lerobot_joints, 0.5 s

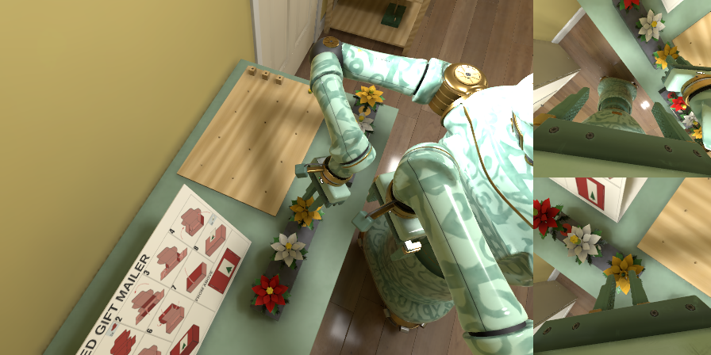R joints 109 39 -86 126 -141 108 44, 501 -118 903, 37 6 -93, 14 -99 0, 24. L joints 137 18 -84 102 -99 122 -133, 412 28 1071, 0 0 -100, 0 -100 0, 110. Torso joints 185. Base. Camera 658 184 1696, -7 -45 -89, -97 24 -4
{"right_j1.pos": 108.7, "right_j2.pos": 38.9, "right_j3.pos": -86.0, "right_j4.pos": 125.7, "right_j5.pos": -140.9, "right_j6.pos": 107.9, "right_j7.pos": 43.9, "right_grip.pos": 22, "left_j1.pos": 137.1, "left_j2.pos": 18.0, "left_j3.pos": -83.7, "left_j4.pos": 102.2, "left_j5.pos": -99.1, "left_j6.pos": 121.6, "left_j7.pos": -133.4, "left_grip.pos": 100, "t1.pos": 185.4, "forward.pos": 0.0, "left.pos": 0.0, "turn_left.pos": 0.0}

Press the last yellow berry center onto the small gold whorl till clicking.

{"right_j1.pos": 111.7, "right_j2.pos": 57.6, "right_j3.pos": -81.4, "right_j4.pos": 131.0, "right_j5.pos": -131.3, "right_j6.pos": 104.1, "right_j7.pos": 25.7, "right_grip.pos": 22, "left_j1.pos": 137.1, "left_j2.pos": 18.0, "left_j3.pos": -83.7, "left_j4.pos": 102.2, "left_j5.pos": -99.1, "left_j6.pos": 121.6, "left_j7.pos": -133.4, "left_grip.pos": 100, "t1.pos": 185.5, "forward.pos": 0.0, "left.pos": 0.1, "turn_left.pos": 0.0}
